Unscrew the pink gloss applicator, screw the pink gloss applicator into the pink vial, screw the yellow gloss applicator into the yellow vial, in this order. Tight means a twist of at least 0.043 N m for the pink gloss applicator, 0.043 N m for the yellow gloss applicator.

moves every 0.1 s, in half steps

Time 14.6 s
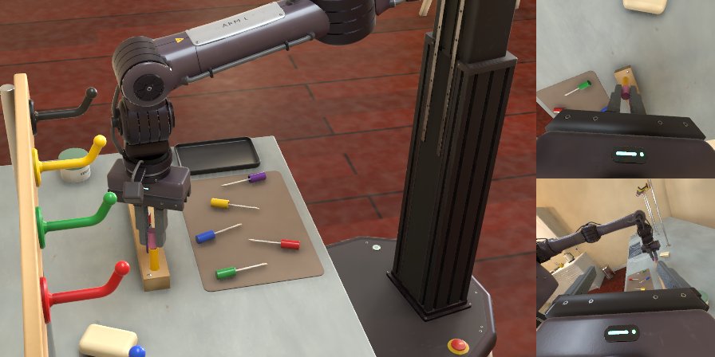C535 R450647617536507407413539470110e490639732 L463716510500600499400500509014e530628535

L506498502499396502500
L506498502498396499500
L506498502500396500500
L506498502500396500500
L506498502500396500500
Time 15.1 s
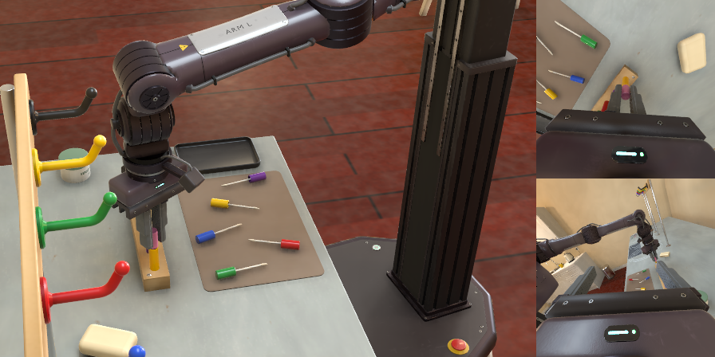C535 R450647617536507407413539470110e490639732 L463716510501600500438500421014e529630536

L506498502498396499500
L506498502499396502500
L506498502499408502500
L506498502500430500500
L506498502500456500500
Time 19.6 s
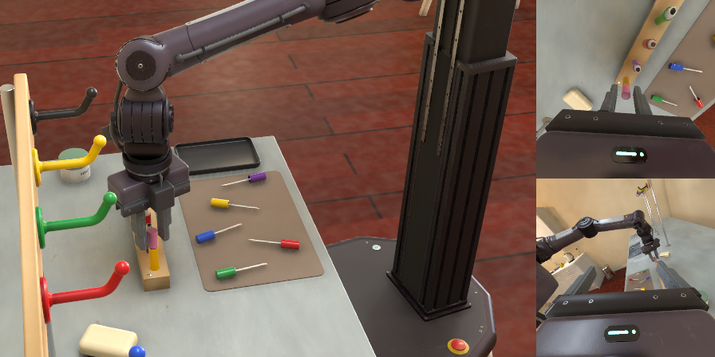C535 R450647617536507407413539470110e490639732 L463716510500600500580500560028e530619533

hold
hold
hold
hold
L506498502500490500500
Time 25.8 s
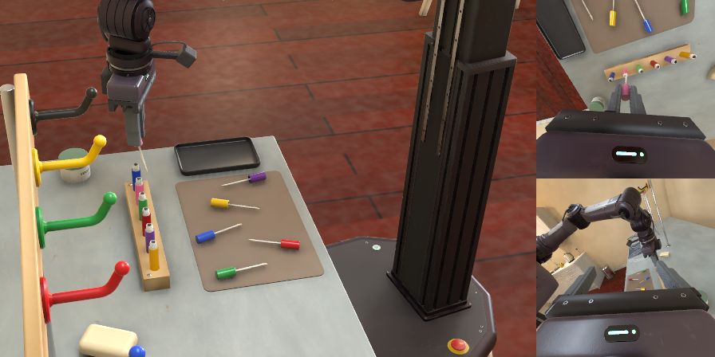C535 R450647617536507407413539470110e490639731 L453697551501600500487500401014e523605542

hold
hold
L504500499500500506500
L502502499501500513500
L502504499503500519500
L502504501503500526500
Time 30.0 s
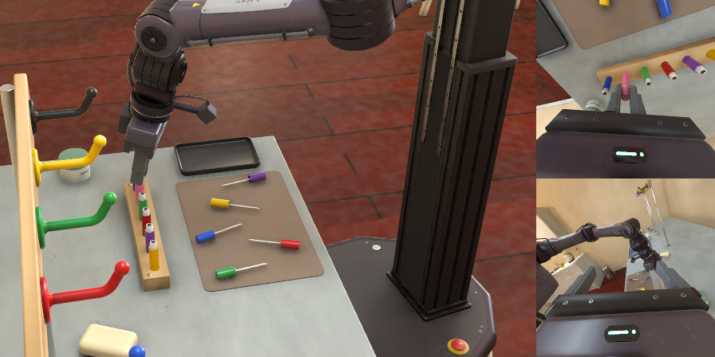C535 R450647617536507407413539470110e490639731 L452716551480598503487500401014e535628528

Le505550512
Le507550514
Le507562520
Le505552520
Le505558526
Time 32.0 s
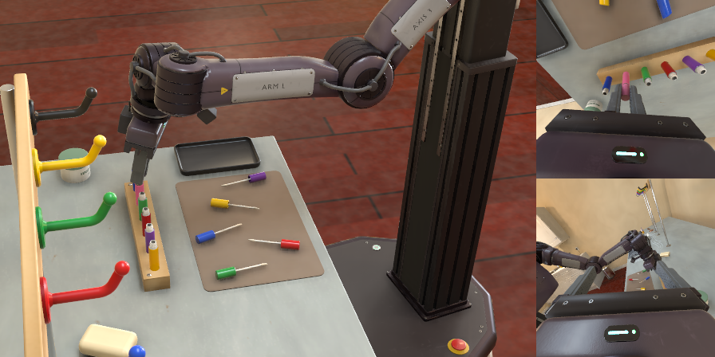C535 R450647617536507407413539470110e490639731 L452716551479598503487500401014e540668559

L504502499500530500500e497504518
L504502499500558500500e486490507
L504502499500586500500e475478502
L504502499500604500500e468468498
L504502499498610499500e467462491
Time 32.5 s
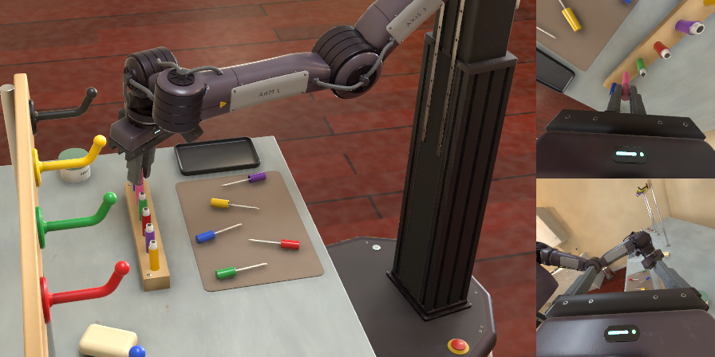C535 R450647617536507407413539470110e490639731 L452716551485598515431501427014e535664563

L506502500499610502500e469460485
L506502502500610500500e472458480
L506502502500610500500e472450474
L506502502499608502500
L506502502499606502500
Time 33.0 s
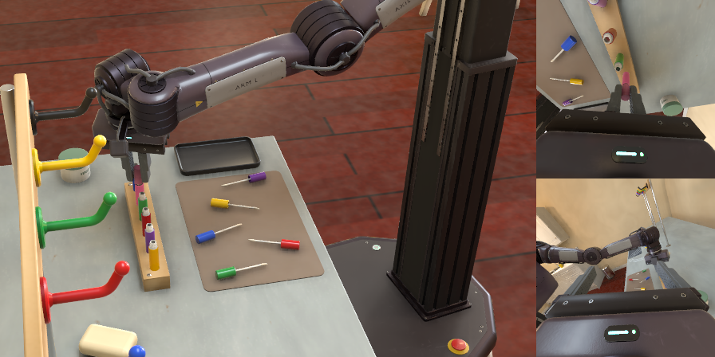C535 R450647617536507407413539470110e490639731 L452716551505598520402500522014e527651557

L506502502500608500500e473440486
L506502500500610500500e478462505
L506502500502610501500e486484515
L506502500502608501500e493498519
L506502500500608500500
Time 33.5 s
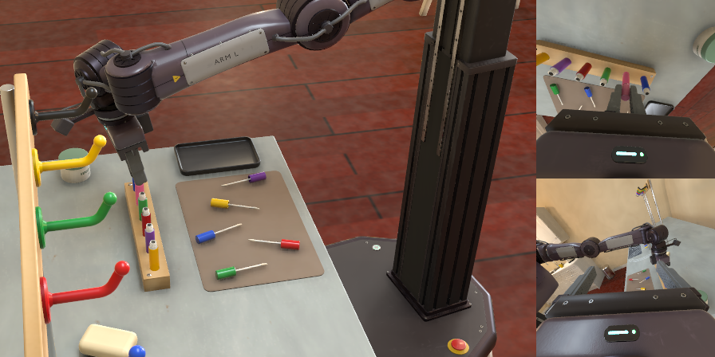C535 R450647617536507407413539470110e490639731 L452716551520598506470500595014e522642558

L506502500500610500500
L506502500500610500500
L506502500501610498500e502512507
L504502499501610498500
L504502499500600500500
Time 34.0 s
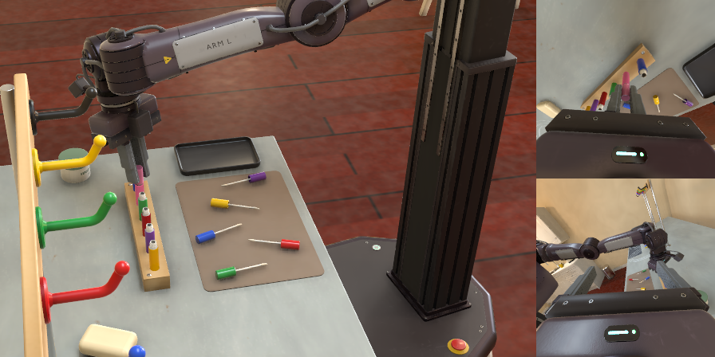C535 R450647617536507407413539470110e490639731 L452716551515598486568500574014e522643560

L504502499500578500500
L504502499500552500500e501496490
L506502500500524500500
hold
hold
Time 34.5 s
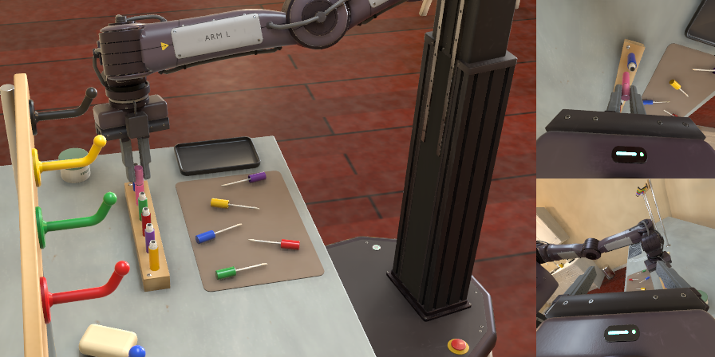C535 R450647617536507407413539470110e490640731 L452716551508598481592500540014e522644558

hold
L506502500500500500514
hold
hold
hold
hold
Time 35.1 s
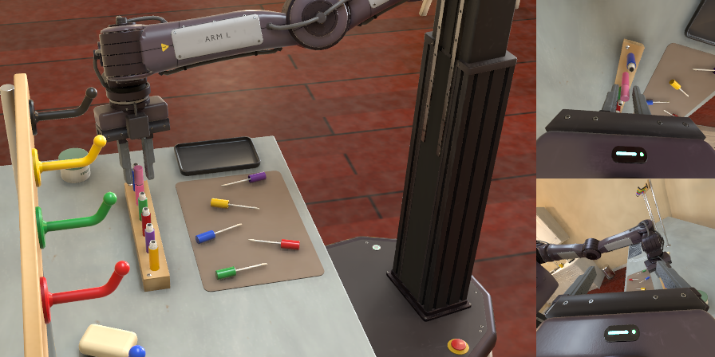C535 R450647617536507407413539470110e490640731 L453717551509598481592500539028e523644558

hold
L504496501502492501500
L504496501502476501500
L504496501501454502500
L504496501501430502500
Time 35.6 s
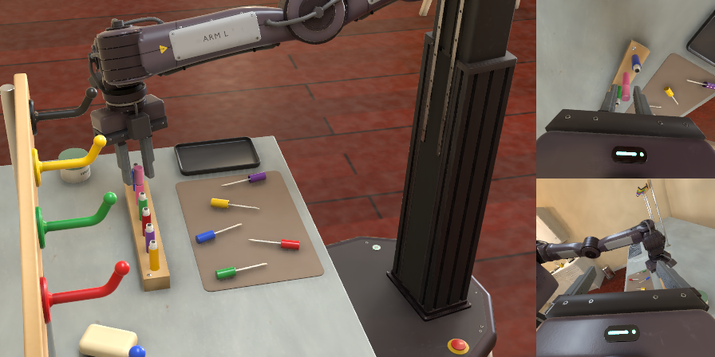C535 R450647617536507407413539470110e490639731 L453717551512598485579500562028e521642559

L506498502503414505500
L506496502504408507500
L506496500506406510500e509510488
L504496499503408513500
L506498500501408513500
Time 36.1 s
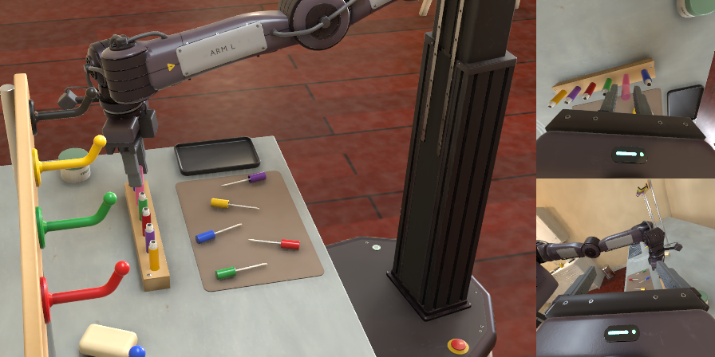C535 R450647617536507407413539470110e490639731 L452716551511599499502500600028e522642557

L503498503499408512500e523546498
L501498502497408512500e530568518
L503498503495406509500e538582543
L508498500494406507500e538572545
L508498500495406505500e531548533
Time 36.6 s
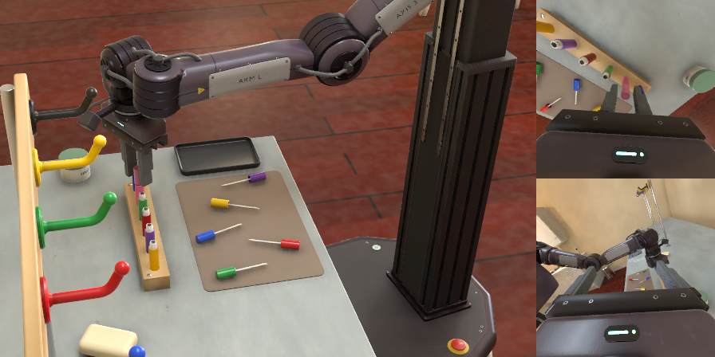C535 R450647617536507407413539470110e490639731 L452716551502600501429500571028e531660564

L504496499497406503500
L502498501498408501500
L502500501498408499500
L504498501500408500500
L504496501500408500500
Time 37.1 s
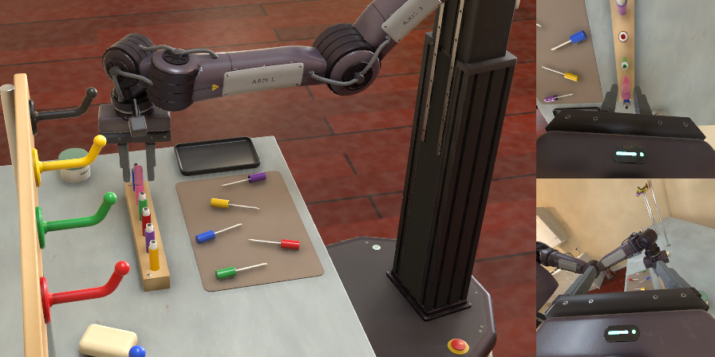C535 R450647617536507407413539470110e490639731 L453716551500600500402500480028e537667569

L504498499500408500500
L502498499499408502500
L502500499500408500500
L504500499500422500500
L504500499498458499500
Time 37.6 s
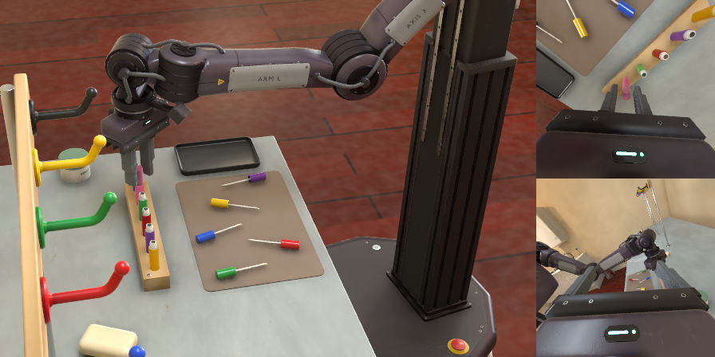C535 R450647617536507407413539470110e490639731 L453716551500600500443500418028e540670570

L502498499500488500500
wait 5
L502498501
hold
hold
L504498501500500500491
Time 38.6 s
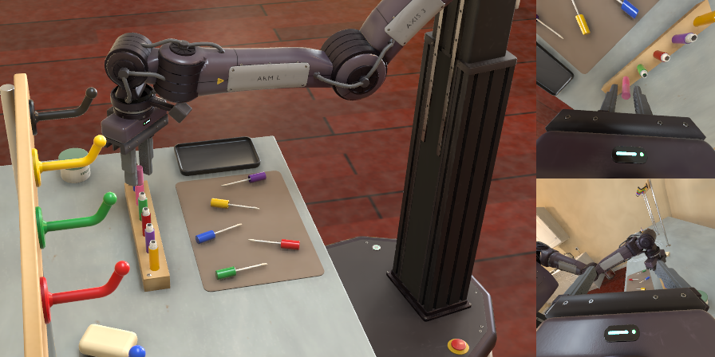C535 R450647617536507407413539470110e490639731 L452716551500600500448500415028e540670570

hold
hold
L502498499
L502498499500500500492
hold
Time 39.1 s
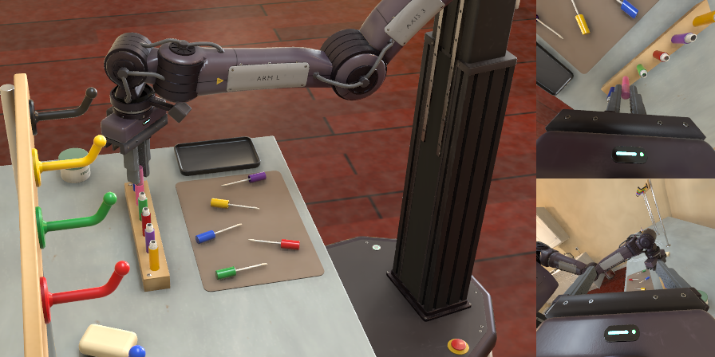C535 R450647617536507407413539470110e490639731 L452716551500600500448500415014e540670570

L504498501500500500494
hold
L504498501500502500494
L504498501500518500500
L504498501500538500500
L504500501500564500500
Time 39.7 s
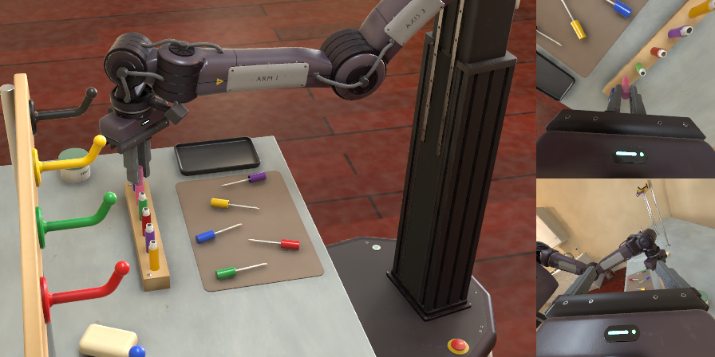C535 R450647617536507407413539470110e490639731 L452716551500600500436500423014e539670570

L504500501499588502500
L504500501499600502500
L504500501500602500500
L504500501500602500500
L504500501500602500500
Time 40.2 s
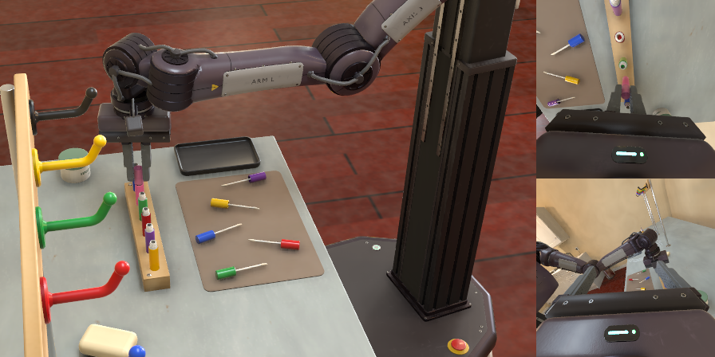C535 R450647617536507407413539470110e490639731 L452716551500600500400500505014e536667568

L504500501500602500500
L504500501500602500500
L504500501502602501500
L504500501502602501500e489480480
L504500501500602500500e496494493
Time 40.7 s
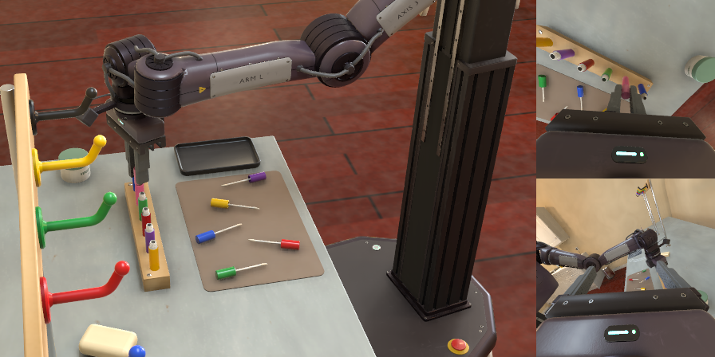C535 R450647617536507407413539470110e490639731 L452716551500600500449500586014e532661564

L504500501500602500500e498496493
L504500501502602501500e496492493
L504500501502602501500
L504500501500602500500e486472474
L504500501500600500500
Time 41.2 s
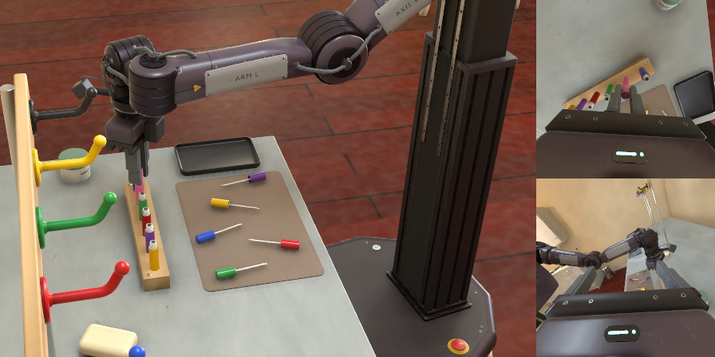C535 R450647617536507407413539470110e490639731 L452716551500600500543500590014e530657561

L504500501502582501500
L504500501502560499514
L504498501500534500500
L504498501500512500500
hold
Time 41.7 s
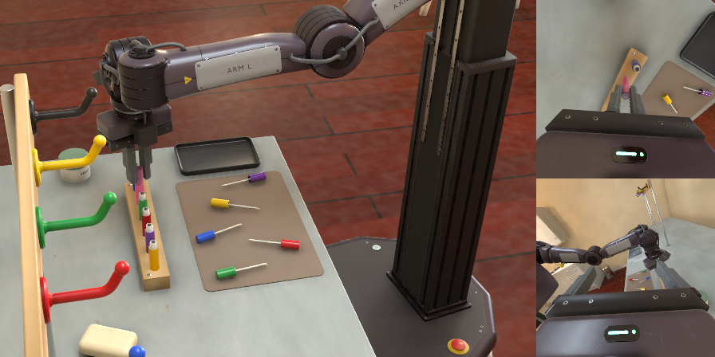C535 R450647617536507407413539470110e490639731 L452716551500600500581500559014e528653557

hold
hold
R504498499 L504498499500496500500
L504498499500482500500
L504496501499464502500e506512510
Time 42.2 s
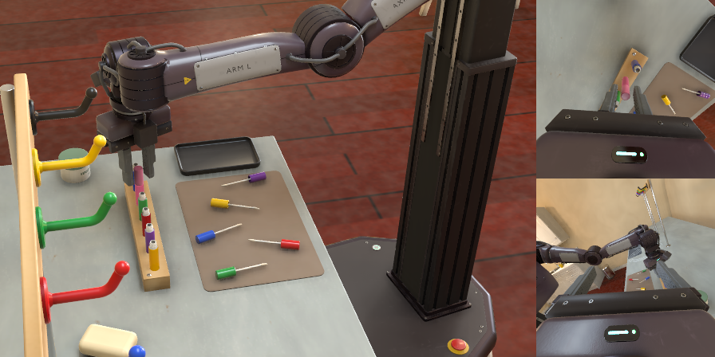C535 R450647617536507407413539470110e490639731 L452716551501600500579499561028e528653557

L504496501499438502500
L506498500500414500500
L504498499500404500500e511526522
L504498501500402500500
L506496500500402500500
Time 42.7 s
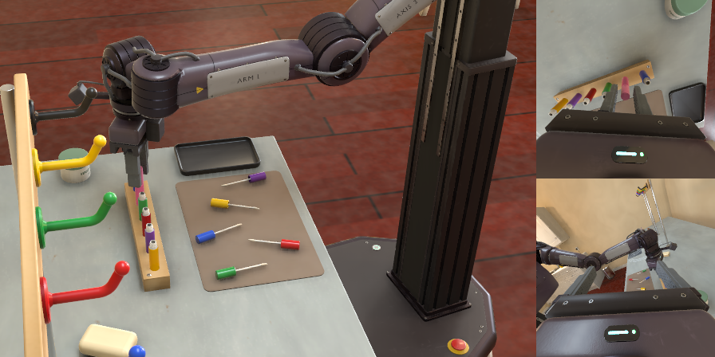C535 R450647617536507407413540470110e490640731 L452716551500600501510499600028e531660563

L504496499498402499500
L504498499498402501500
L504498501499402502500
L504498501500402500500
L502498499500402500500
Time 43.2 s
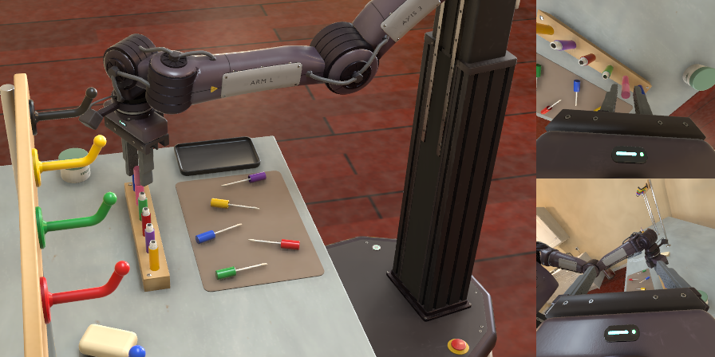C535 R450647617536507407413539470110e490639731 L452716551500600501424500566028e536667569

L502500499498404499500
L504500499498402499500
L504498499499402502500
L502498499499402502500
L502498499500402500500
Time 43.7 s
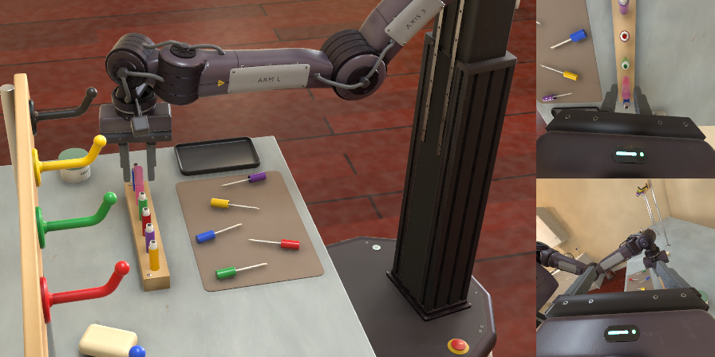C535 R450647617536507407413539470110e490639731 L452716551499600500403499477028e540670570

L502498499500404500500
L502498499500420500500
L504500501500444500500
L504500501500470500500
L502498499500490500500
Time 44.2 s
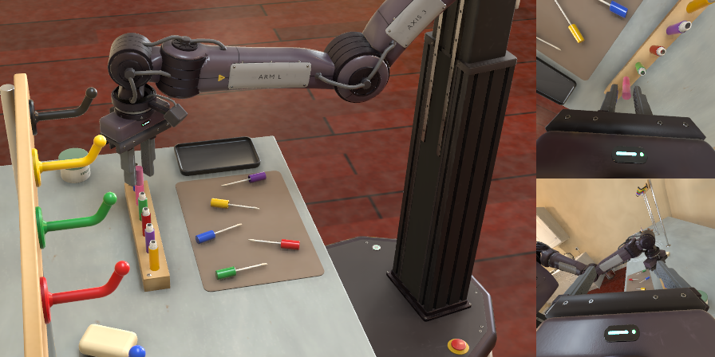C535 R450647617536507407413539470110e490639731 L453716551500600500436500423028e541672570

L502498499500498500500
L504498501500500500491
hold
hold
L502498499
hold
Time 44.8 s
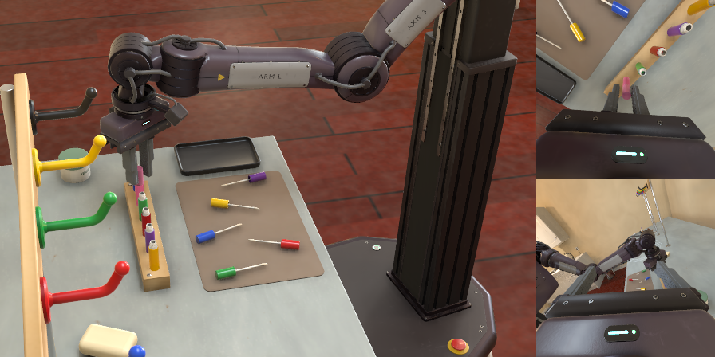C535 R450647617536507407413539470110e490639731 L453716551500600500437500423019e541671570

L502498499500500500492
hold
L504500501500500500494
hold
L504500501500500500494
L504500501500502500500
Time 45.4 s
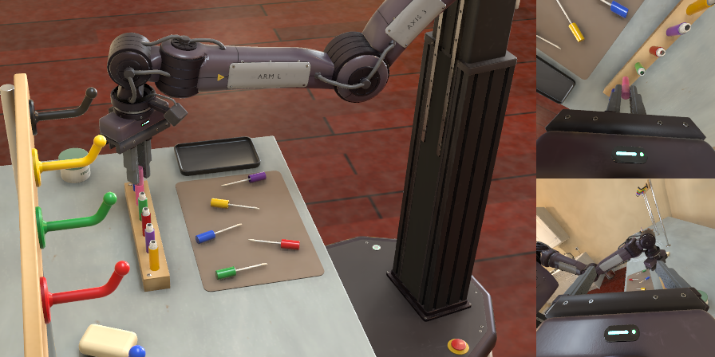C535 R450647617536507407413539470110e490639731 L452716551500600500437500423014e541671570

L504500501500516500500
L504500501500536500500
L504500501500562500500
L504500501500586500500
L504500501500596500500
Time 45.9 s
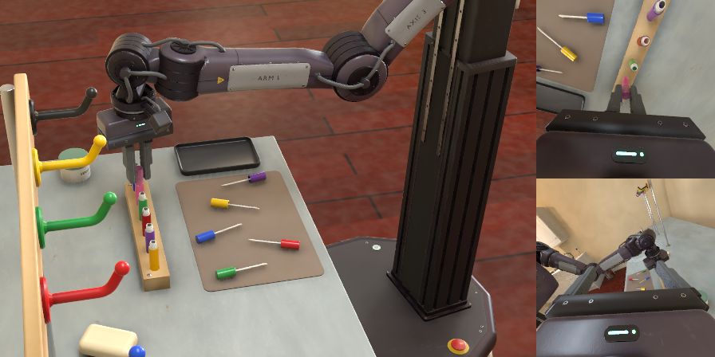C535 R450647617536507407413539470110e490639731 L452716551500600499409500458014e540671570

L504500501500598500500
L504500501500600500500
L504500501502600501500
L504500501502598501500e488486491
L504500501500598500500
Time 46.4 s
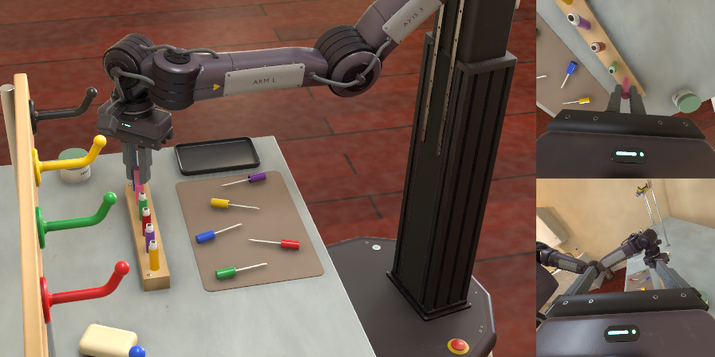C535 R450647617536507407413539470110e490639731 L452716551500600500413500550014e537668569

L504500501500598500500
L504500501502598501500
L504500501502598501500
L504500501500598500500
L504500501500598500500
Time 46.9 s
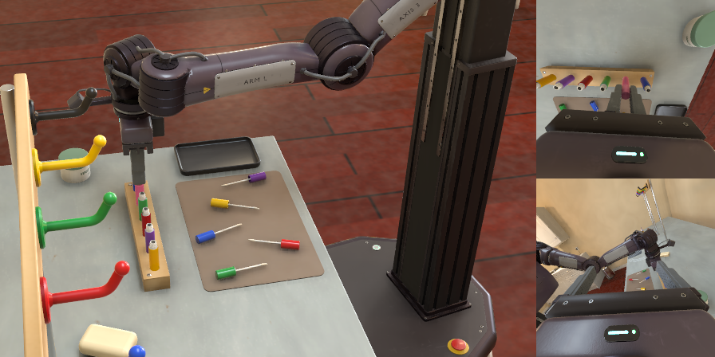C535 R450647617536507407413539470110e490639731 L452716551500600500490500599014e533662565

L504500501502598499500
L504500501502598499500e485468471
L504500501500596500500
L504500501500580500500
L504500501502558501500
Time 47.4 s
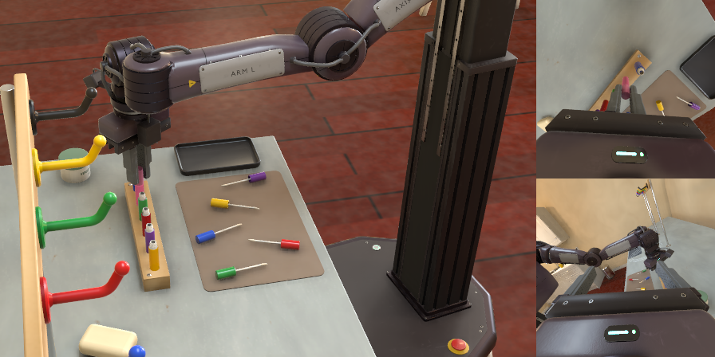C535 R450647617536507407413539470110e490639731 L452716551500600500571500570014e529654558

L506500502500532500500
L504500501500510500500
hold
hold
L504498501500498500514
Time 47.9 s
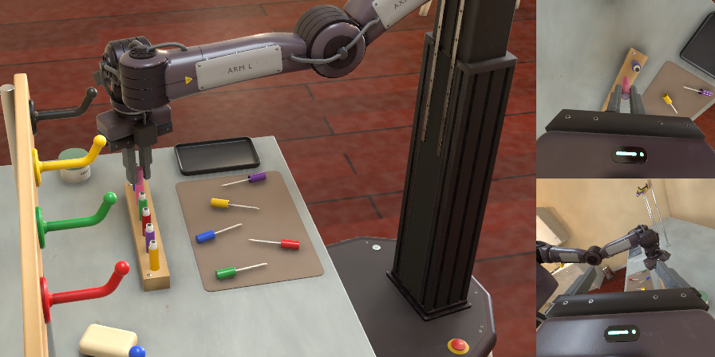C535 R450647617536507407413539470110e490639731 L452716551500600500581500559014e528653557

hold
hold
hold
hold
hold
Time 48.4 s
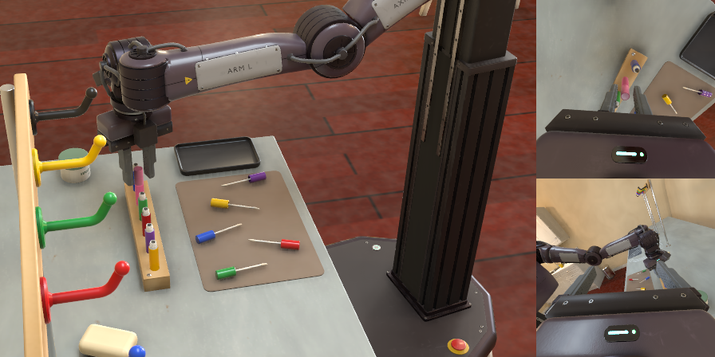C535 R450647617536507407413539470110e490639731 L452717551500600500581500559028e528653557

L504496499500498500500
L504498499500480500500
L504498499500458500500
L504496501500432500500e506518516
L504496501499408502500e516538531
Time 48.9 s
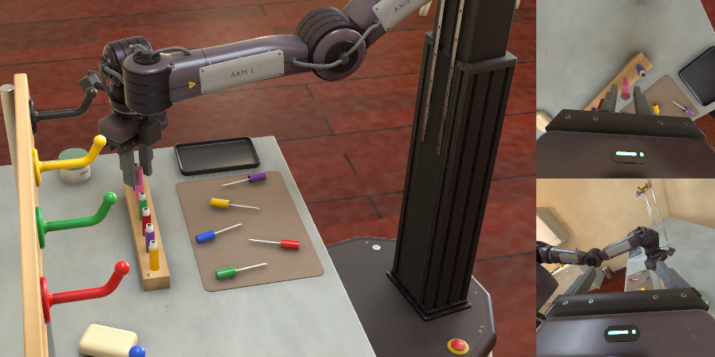C535 R450647617536507407413539470110e490639731 L452716551500600500551499586028e529655559

L506498500499396502500
L506498500500394500500
L504498501500394500500
L504498499500394500500
L504498499499394502500
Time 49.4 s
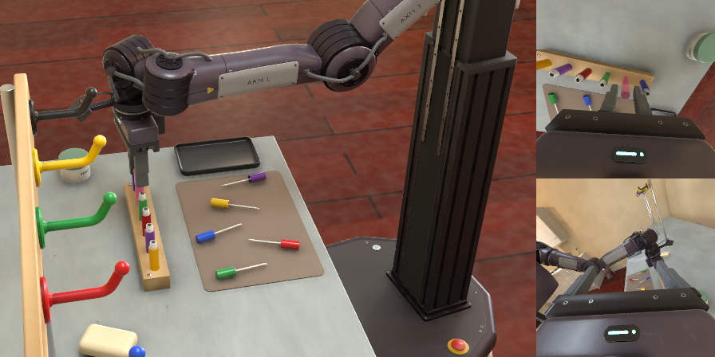C535 R450647617536507407413539470110e490639731 L452716551500600501462499593028e534665567

L502498501498396501500
L502498501498414499500
L502498499500436500500
L504498499500464500500
L504500499500488500500
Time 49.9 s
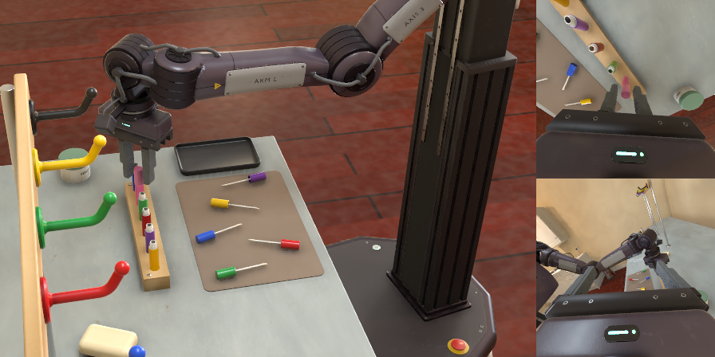C535 R450647617536507407413539470110e490639731 L452716551500600500411500545028e538668569

hold
L502498499500502500492
hold
L504498499499500502491
hold
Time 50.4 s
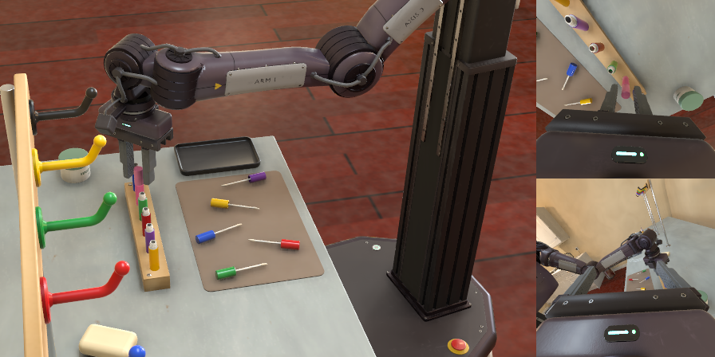C535 R450647617536507407413539470110e490639731 L453716551499600500411499545022e538668569

L504498499500500500500
L502498501500500500492
hold
L504498499500500500494
hold
L504498499500500500494
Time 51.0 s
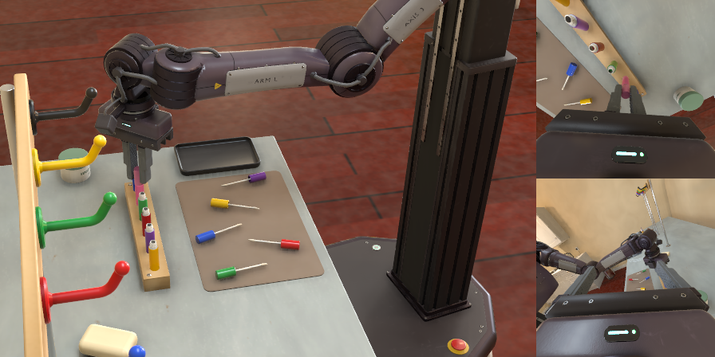C535 R450647617536507407413539470110e490639731 L452716551500600500411500545014e538668569

L502498499500502500500
L502498499500518500500
L502500499500540500500
L502500499500568500500e490490491
L502500499500592500500
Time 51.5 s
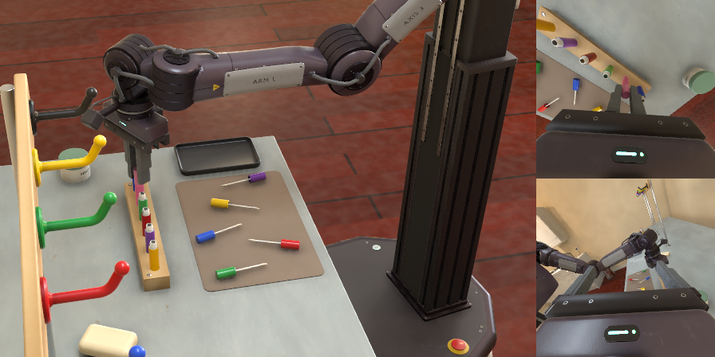C535 R450647617536507407413539470110e490639731 L452716551500600500435500576014e537667569

L502500499500602500500
L502500501502604501500
L502500501500606500500
L502500501500606500500
L502500501502606501500
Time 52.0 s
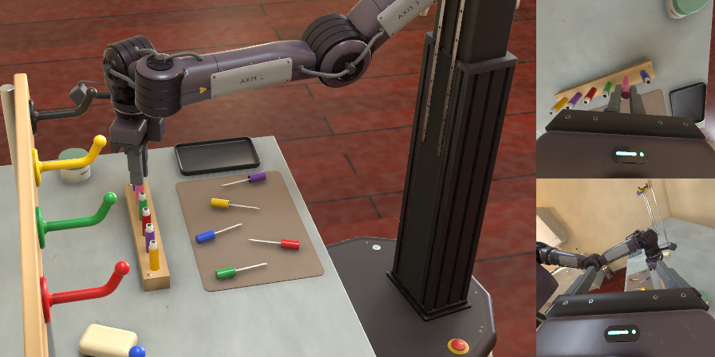C535 R450647617536507407413539470110e490639731 L453716551500600500528500596014e532661564

L502500501502604501500
L504500501500586500500e490476477
L506500502500560500500
L506498500500538500500
L506498500500524500500
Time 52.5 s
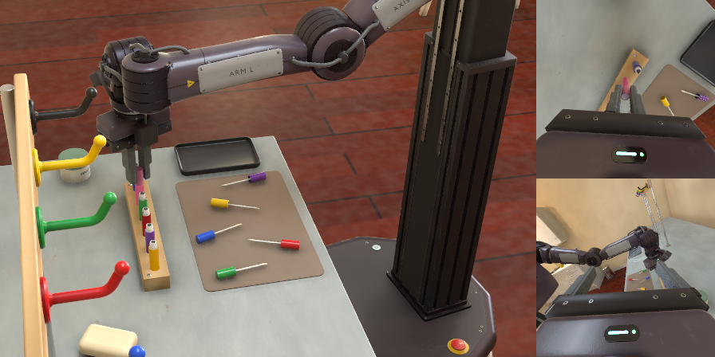C535 R450647617536507407413539470110e490639731 L452716551500600500578500562014e529655558

L506498500500512500500
hold
hold
L506498500500502500514
hold
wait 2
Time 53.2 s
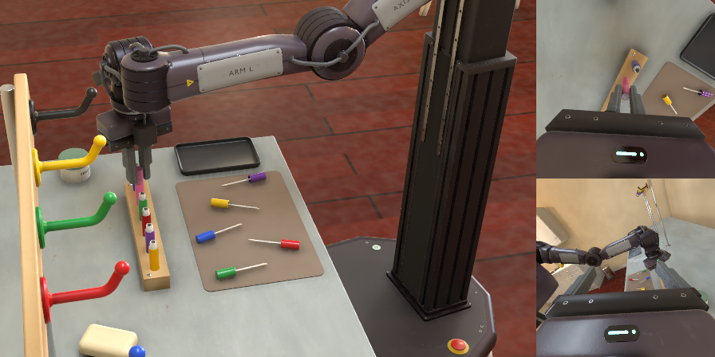C535 R450647617536507407413539470110e490639731 L452716551500600500580500559016e529655558

hold
hold
L504494501500494500500
L502482501500482500500
L501470502501474502500e497506520
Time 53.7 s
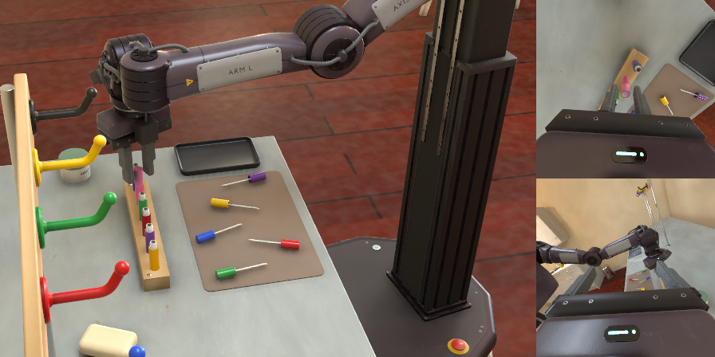C535 R450647617536507407413539470110e490639731 L452714551500600500575500566028e528654559

L501464502501468511500e508528541
L504468501502472517500e521544545
L502478499501486527500e538552527
L500486500499498535500e555558502
L500488500498504537500e565556480
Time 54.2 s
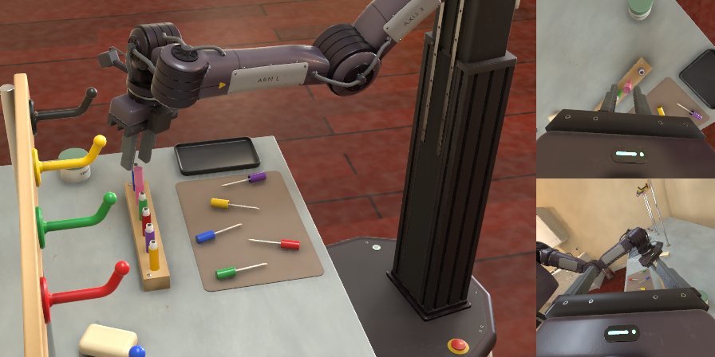C535 R450647617536507407413539470110e490639731 L451708551477597500562515577028e536667568

L500488500500504537500e574548462
L502490501500504537500
L506490502500504537500e589532437
L508490502500502537500e593520430
L512490503500498537503e600510429
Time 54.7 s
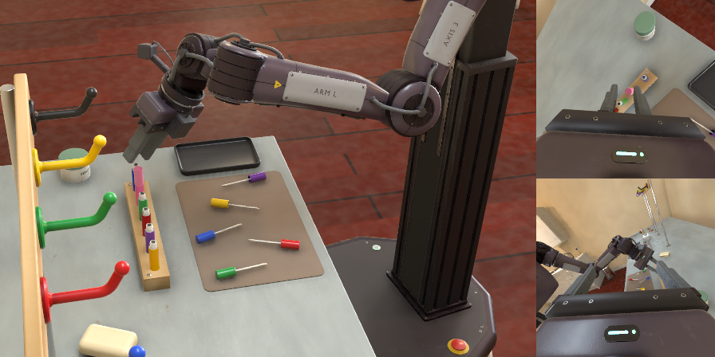C535 R450647617536507407413539470110e490639731 L452706552445584500555536575028e560678554

L521492506503496536500e606504437
L535496507508494531504e603496449
L555502511514488518500e592490458
L567510512518482503500e568486464
L561518510518480486500e526486474
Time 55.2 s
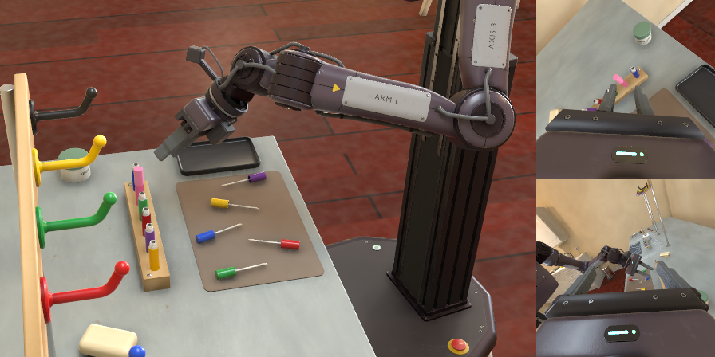C535 R450647617536507407413539470110e490639731 L463706554432573501541537583032e585676541

L549520509515482475500e486498496
L542520507512484470500
L538520506511484468500
L536520505509484467500e430500512
L529516508506486469503e427462462
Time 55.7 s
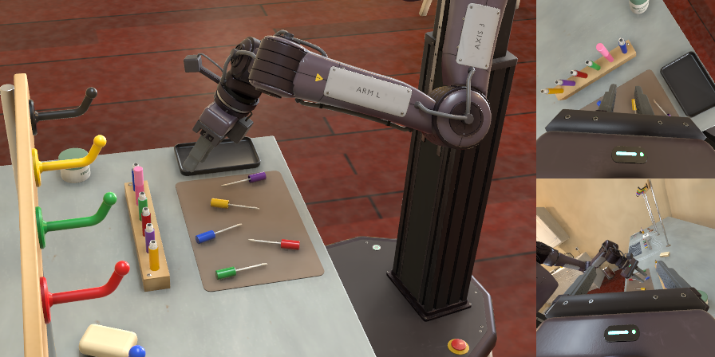C535 R450647617536507407413539470110e490639731 L475713558455589502533515593032e577677543

L524514504504490470500e432420414
L524514496503490472500e439404409
L526516495503488472500e438402430
L525518498504486470500e429402450
L525520498503484466500e425410472
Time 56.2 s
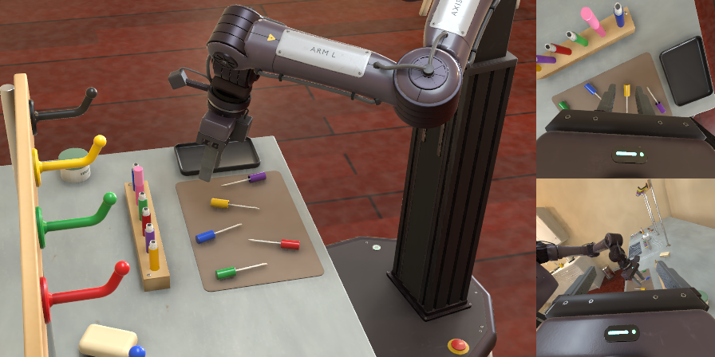C535 R450647617536507407413539470110e490639731 L482718558481598501525504597035e561653523

L523522498501486465500e425422493
L519522499499490473500e438444506
L513520499499492481500e462474511
L508514500e478494511
L506506500e490498506
